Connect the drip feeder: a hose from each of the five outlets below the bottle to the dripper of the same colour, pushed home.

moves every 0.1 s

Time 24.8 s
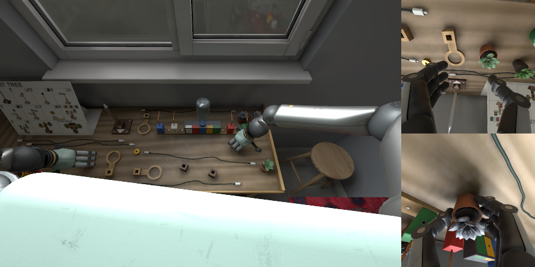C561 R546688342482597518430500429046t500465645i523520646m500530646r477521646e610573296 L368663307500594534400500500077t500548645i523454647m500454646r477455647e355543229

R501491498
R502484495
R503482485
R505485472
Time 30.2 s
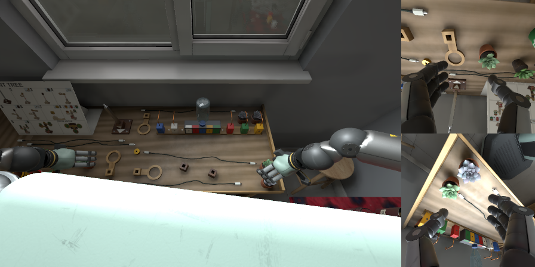C561 R570661300482597518429499429076t500452645i523546647m500546647r477546647e641557253 L367663307500594534400500500077t500548645i523454647m500454646r477455647e355543230

hold
R500499500
Rt500499500i500503500m500502500r500503500
Rt500492502i500518500m500509502r500518500
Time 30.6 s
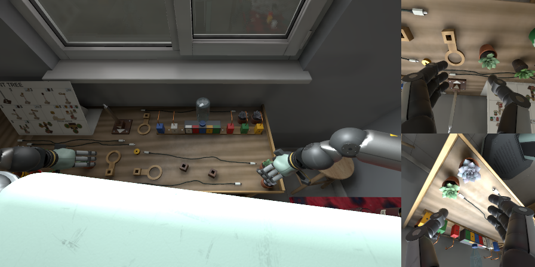C561 R570660300482597518429499429076t500452645i523546647m500546647r477546647e641557253 L367663307500594534400500500077t500548645i523454647m500454646r477455647e355543229

Rt500485502i500534496m500519501r500535496
Rt500476500i500540492m500524500r500540492
Rt500481499i500534488m500520498r500534488
Rt500488499i500521489r500521489
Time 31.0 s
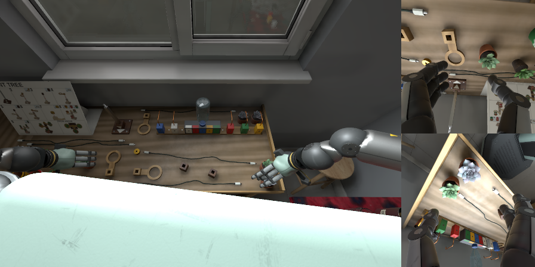C561 R570660300482597518429499429123t500430646i523589639m500571647r477590639e641557253 L367663307500594534400500500077t500548645i523454647m500454646r477455647e355543230

Rt500492498i500513491m500505499r500513491
Rt500495499i500511492r500511492
hold
Lt500501500i500497500m500499500r500496500
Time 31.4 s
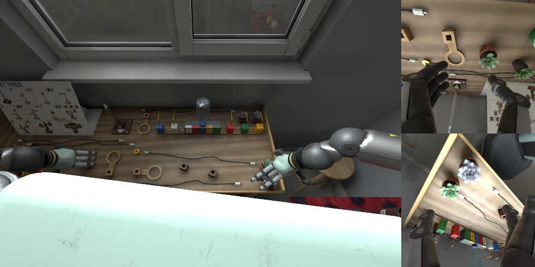C561 R570660300482597518429499429126t500424645i523602630m500574646r477602630e641557253 L367663307500594534400500500077t500548645i523454647m500454646r477454647e355543230

Lt500508502i500487500m500492502r500482500
Lt500515503i500463495m500482502r500466496
Lt500524500i500452487m500476500r500460492
Lt500518499i500461486m500480498r500466488
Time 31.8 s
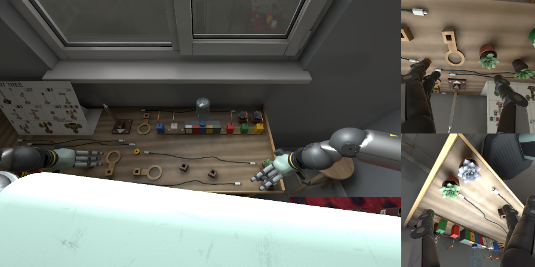C561 R570660300482597518429499429126t500424645i523603629m500574646r477601630e641557253 L367663307500594534400500500113t500565647i523414641m500434648r477418643e355543230

Li500477487m500488498r500478489
Lt500508498i500489491r500487491
Lr500490492
hold
